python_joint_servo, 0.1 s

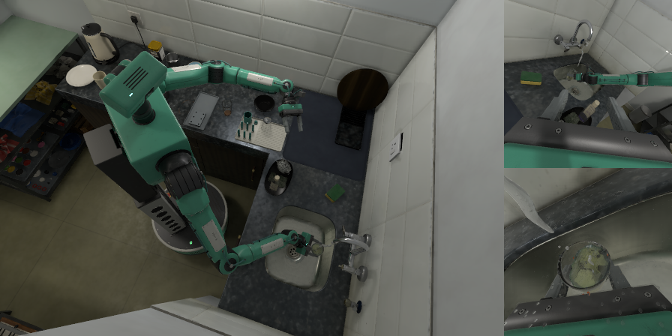R joints -4 43 -10 72 -21 -35 -80, 528 -699 793, 60 -60 -54, -78 -59 -20, 59. L joints 71 6 -73 59 -48 64 -58, 646 -177 1173, -32 -88 -35, -93 22 30, 69. Torso joints 802. Base. Camera 79 -659 2223, 24 35 -91, 86 -51 4
right.servo_j([-0.064, 0.756, -0.170, 1.248, -0.362, -0.614, -1.399])
right.gripper.move(0.059)
left.servo_j([1.244, 0.113, -1.269, 1.027, -0.834, 1.114, -1.012])
left.gripper.move(0.069)
torso.move(0.802)
base.move(0.000, 0.000, 0.000)

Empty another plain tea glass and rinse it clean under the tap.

right.servo_j([-0.065, 0.760, -0.175, 1.253, -0.358, -0.616, -1.396])
right.gripper.move(0.049)
left.servo_j([1.244, 0.114, -1.269, 1.029, -0.834, 1.113, -1.011])
